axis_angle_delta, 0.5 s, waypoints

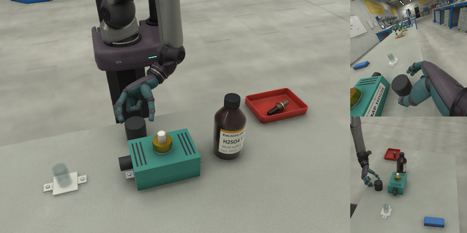R 418 -20 58, 78 -20 -59, -24 -97 0, 70, tips 15 3 125, 24 88 125, 6 89 125, -10 40 66, -21 39 60. Camera 1085 -68 587, -76 19 -63, 26 96 -3

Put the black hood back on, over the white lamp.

position: 2.0 -0.5 -1.5; rotation: 0.03 0.99 -0.14 0.3; gripper: 5.5; thumb: 0.0 0.7 0.0; index: 0.0 -1.0 0.0; middle: 0.0 -0.9 0.0; ring: 0.0 0.0 0.0; little: 0.0 0.0 0.0
